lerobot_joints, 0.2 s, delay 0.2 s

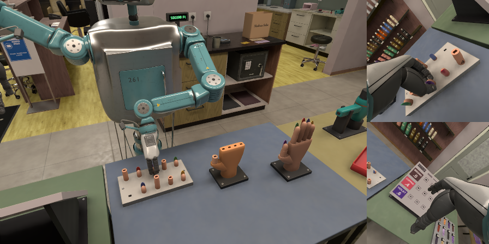R joints 43 126 -22 123 113 -53 19, 375 -426 1157, 0 0 -100, 100 0 0, 96, tips 15 -12 123, 21 106 124, 4 106 125. L joints 75 3 -96 94 29 -89 96, 459 -67 836, 1 0 -100, -100 0 -1, 13, tips 15 -31 125, 21 -59 126, 4 -57 125. Torso joints 290. Base. Camera 1043 -162 1431, -78 30 -56, 36 93 -1
{"right_j1.pos": 42.6, "right_j2.pos": 126.5, "right_j3.pos": -21.7, "right_j4.pos": 123.2, "right_j5.pos": 113.2, "right_j6.pos": -52.6, "right_j7.pos": 18.8, "right_grip.pos": 100, "right_thumb_x.pos": 15.0, "right_thumb_y.pos": -12.0, "right_thumb_z.pos": 123.1, "right_index_x.pos": 21.2, "right_index_y.pos": 105.6, "right_index_z.pos": 124.3, "right_middle_x.pos": 4.0, "right_middle_y.pos": 106.3, "right_middle_z.pos": 125.3, "left_j1.pos": 74.6, "left_j2.pos": 2.5, "left_j3.pos": -96.2, "left_j4.pos": 94.4, "left_j5.pos": 28.6, "left_j6.pos": -88.7, "left_j7.pos": 96.4, "left_grip.pos": 13, "left_thumb_x.pos": 15.2, "left_thumb_y.pos": -30.6, "left_thumb_z.pos": 124.6, "left_index_x.pos": 21.2, "left_index_y.pos": -59.2, "left_index_z.pos": 125.5, "left_middle_x.pos": 4.2, "left_middle_y.pos": -57.0, "left_middle_z.pos": 125.3, "t1.pos": 290.1, "forward.pos": 0.0, "left.pos": 0.0, "turn_left.pos": 0.0}

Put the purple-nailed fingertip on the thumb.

{"right_j1.pos": 42.6, "right_j2.pos": 126.5, "right_j3.pos": -21.7, "right_j4.pos": 123.3, "right_j5.pos": 113.1, "right_j6.pos": -52.6, "right_j7.pos": 18.8, "right_grip.pos": 100, "right_thumb_x.pos": 15.0, "right_thumb_y.pos": -12.0, "right_thumb_z.pos": 123.1, "right_index_x.pos": 21.2, "right_index_y.pos": 105.6, "right_index_z.pos": 124.3, "right_middle_x.pos": 4.0, "right_middle_y.pos": 106.3, "right_middle_z.pos": 125.3, "left_j1.pos": 77.2, "left_j2.pos": 3.8, "left_j3.pos": -93.0, "left_j4.pos": 98.0, "left_j5.pos": 31.4, "left_j6.pos": -92.0, "left_j7.pos": 94.7, "left_grip.pos": 0, "left_thumb_x.pos": 16.0, "left_thumb_y.pos": -37.3, "left_thumb_z.pos": 123.5, "left_index_x.pos": 21.1, "left_index_y.pos": -55.9, "left_index_z.pos": 124.8, "left_middle_x.pos": 4.2, "left_middle_y.pos": -57.1, "left_middle_z.pos": 124.7, "t1.pos": 290.2, "forward.pos": 0.0, "left.pos": 0.0, "turn_left.pos": 0.0}
